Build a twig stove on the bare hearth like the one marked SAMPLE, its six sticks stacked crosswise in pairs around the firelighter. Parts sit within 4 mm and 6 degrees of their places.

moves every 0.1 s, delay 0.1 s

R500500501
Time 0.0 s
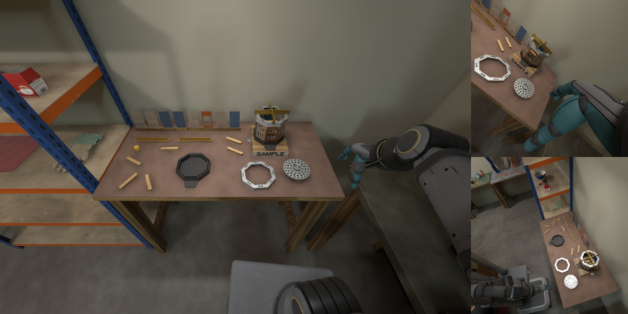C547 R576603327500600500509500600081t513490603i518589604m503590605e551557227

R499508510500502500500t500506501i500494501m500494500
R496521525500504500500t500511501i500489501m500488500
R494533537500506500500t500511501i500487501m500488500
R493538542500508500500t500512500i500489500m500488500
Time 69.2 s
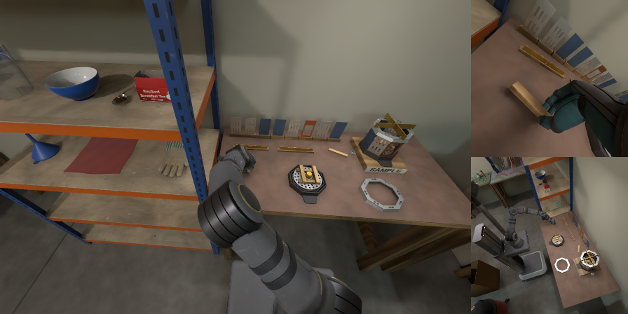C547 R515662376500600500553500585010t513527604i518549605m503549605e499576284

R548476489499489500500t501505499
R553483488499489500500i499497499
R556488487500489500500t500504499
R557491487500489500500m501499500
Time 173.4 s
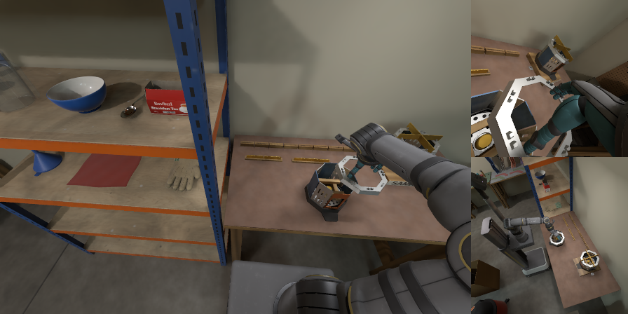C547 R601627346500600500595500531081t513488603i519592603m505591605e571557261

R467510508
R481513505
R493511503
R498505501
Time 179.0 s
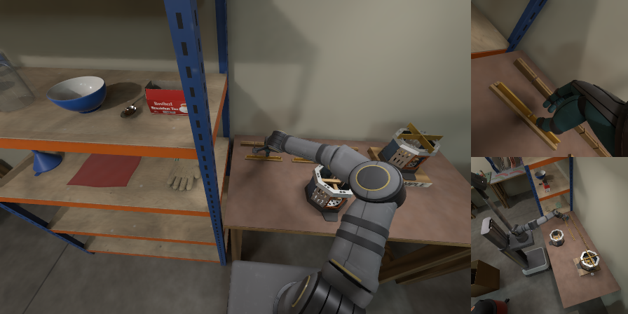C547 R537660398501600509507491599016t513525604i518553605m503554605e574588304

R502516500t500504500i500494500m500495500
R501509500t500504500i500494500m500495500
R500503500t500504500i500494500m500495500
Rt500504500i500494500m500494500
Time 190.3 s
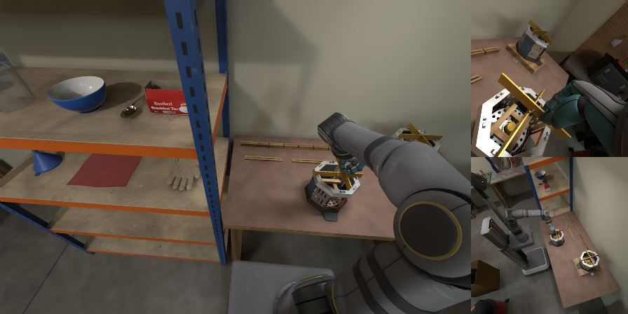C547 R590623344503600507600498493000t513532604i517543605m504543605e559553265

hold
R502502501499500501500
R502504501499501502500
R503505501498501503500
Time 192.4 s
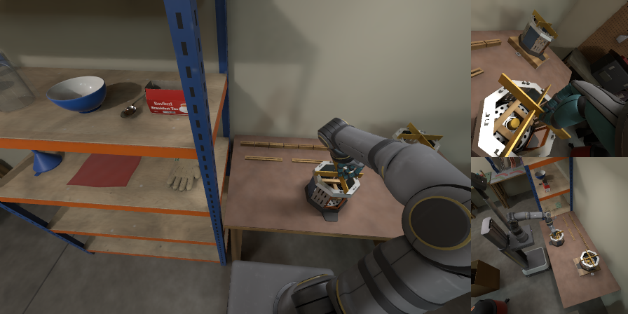C547 R590630344499600505600501492000t513532604i517543605m504543605e564555268

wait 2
R500500500
R500502501499500501500
R500504501
R500505501
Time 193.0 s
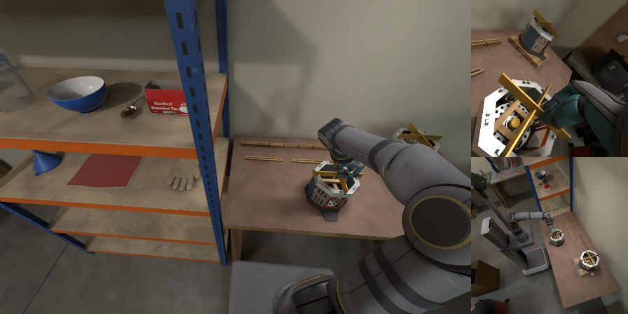C547 R590630344499600504600502492000t513532604i517543605m504543605e565556268

R500505500
R500504500
R500503500
hold
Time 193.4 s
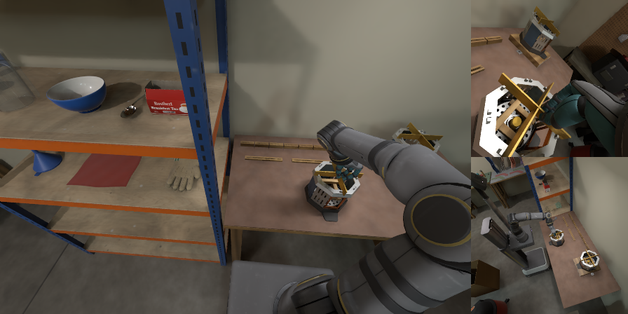C547 R590632344499600504600502492000t513532604i517543605m504543605e566556269

R500501500
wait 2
Rt501505498i500496498m500498499
R501499500t500500501i500501500m500499500
R501498500t500499500m500501500
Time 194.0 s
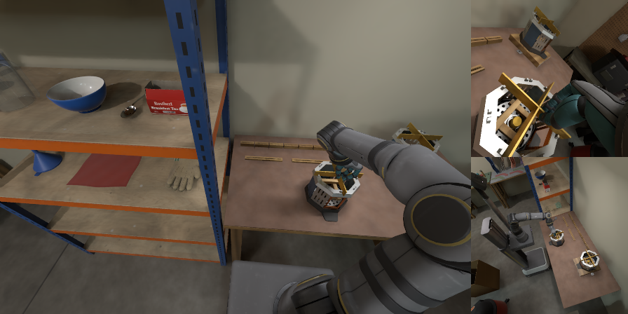C547 R590632344499600504600502492000t513531604i517543605m504543605e566556269

R500496501t500499500i500502500m500502500
R500492501t500498499i500502500m500503500
R500485499t500498500i500503500m500503500
R500475493t500492500i500510500m500510500e479490488
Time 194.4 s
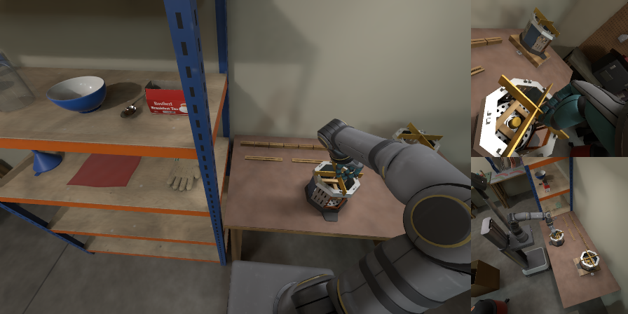C547 R590630345498600504600502492004t513529604i517545605m504546605e565556269

R499468486t500487500i500515500m500513500e463486482
R498470481t500483500i501519500m500516500e444485483
R498477478499500500500t500482500i501519500m500516501e421491491
R498482478t500489500m500514500e417499498
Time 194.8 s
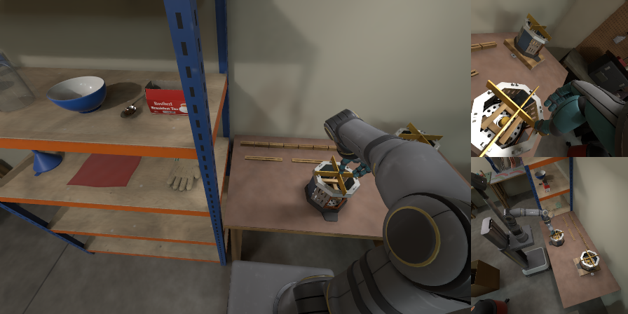C547 R590620339498600504600502492034t513515605i517562606m504561605e553552263

R499482477e429506497
R498479468e442510488
R497477459e450513479
R497482467e466510480
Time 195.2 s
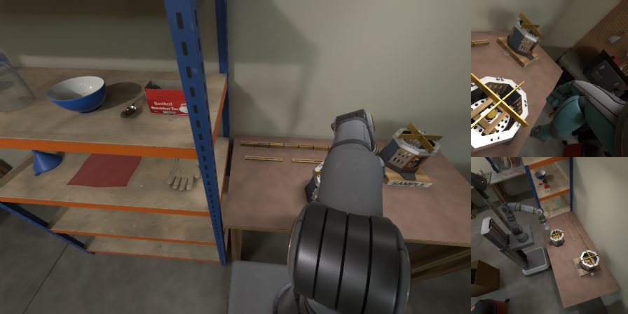C547 R589612326499600504600502492053t513507605i518572605m504572605e521554259

R498491483500500500500
R501499496
hold
hold
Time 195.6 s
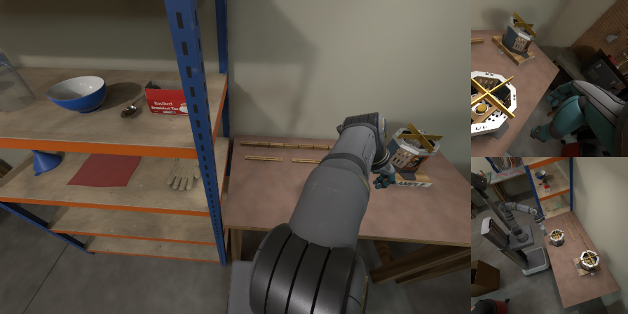C547 R588609322499600504600501492053t513506605i518572605m504572605e517555256

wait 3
R502501500
hold
hold
R501500501
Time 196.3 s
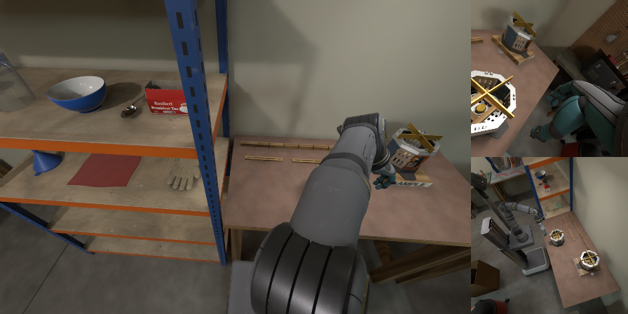C547 R589610322499600504600501492053t513506605i518572605m504572605e517555256

hold
hold
hold
hold
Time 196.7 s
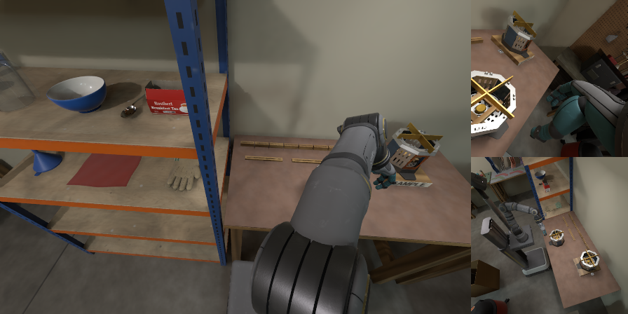C547 R589610322499600504600501492053t513506605i518572605m504572605e517555256

hold
hold
hold
hold
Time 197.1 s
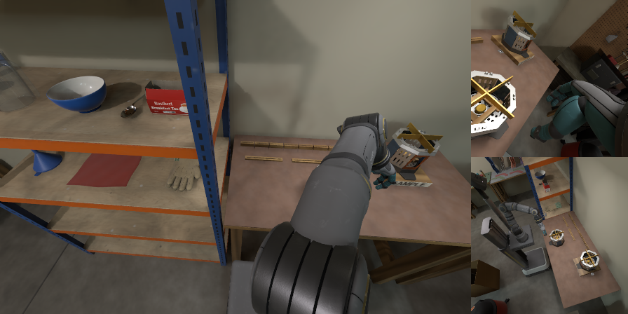C547 R589610322499600504600501492053t513506605i518572605m504572605e517555256

done
